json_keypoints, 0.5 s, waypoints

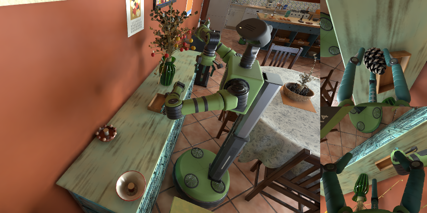R 256 0 342, 0 0 -100, 0 100 0, 102. L 441 93 50, 28 11 -95, 82 49 30, 50. Camera 237 922 830, 22 -73 -65, -94 -34 7
{"right": {"points": [255.7, -0.3, 462.5, 255.7, -61.3, 342.5, 255.7, 60.6, 342.4]}, "left": {"points": [407.4, 79.5, 164.5, 470.1, 110.3, 60.8, 412.8, 76.1, 39.6]}}

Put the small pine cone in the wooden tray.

{"right": {"points": [255.5, -0.7, 462.3, 255.6, -61.7, 342.3, 255.5, 60.3, 342.3]}, "left": {"points": [446.4, -28.9, 202.1, 504.0, 9.5, 99.5, 461.2, -27.7, 79.3]}}
